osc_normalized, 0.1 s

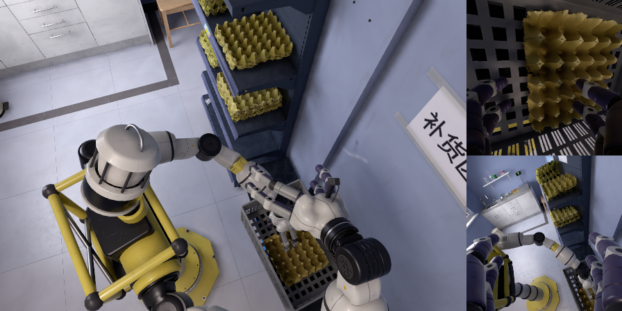R 531 -260 1438, 16 85 -50, 86 -36 -35, 202, tips 29 -117 235, 29 116 235, -29 116 235, -29 -116 235. L 657 -277 470, -6 -33 -94, -14 -93 34, 156, tips 29 84 235, 29 -97 234, -29 -95 234, -29 83 235. Camera 194 -490 2290, 25 40 -88, 83 -55 -1

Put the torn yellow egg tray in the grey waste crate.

[0.000, -0.001, 0.000, 0.000, 0.000, 0.000, -1.00, 0.000, 0.000, 0.000, 0.000, 0.000, 0.000, 0.000, 0.000, 0.000, 0.000, 0.000, 0.000, 0.002, 0.015, 0.118, 0.000, 0.000, 0.000, -0.71, 0.000, 0.000, 0.000, 0.000, 0.052, 0.014, 0.000, 0.052, 0.012, 0.000, 0.000, 0.000]
